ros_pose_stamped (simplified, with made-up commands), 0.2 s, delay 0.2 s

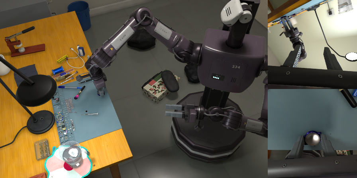R 364 -615 21, 0 0 -100, -71 -71 0, 37. L 446 -224 121, 20 -98 1, 88 19 43, 52. Camera 1102 -105 1065, -59 -25 -77, -33 94 -5
right_pose: {position: {x: 0.3638, y: -0.6148, z: 0.0212}, orientation: {x: -0.924, y: 0.382, z: 0.001, w: 0.000}}
right_gripper: {position: 0.0374}
left_pose: {position: {x: 0.4460, y: -0.2239, z: 0.1207}, orientation: {x: 0.554, y: 0.435, z: -0.316, w: 0.636}}
left_gripper: {position: 0.0522}

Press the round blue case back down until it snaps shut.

right_pose: {position: {x: 0.3635, y: -0.6151, z: 0.0269}, orientation: {x: -0.924, y: 0.383, z: 0.000, w: 0.001}}
left_pose: {position: {x: 0.4460, y: -0.2243, z: 0.1206}, orientation: {x: 0.555, y: 0.435, z: -0.316, w: 0.635}}
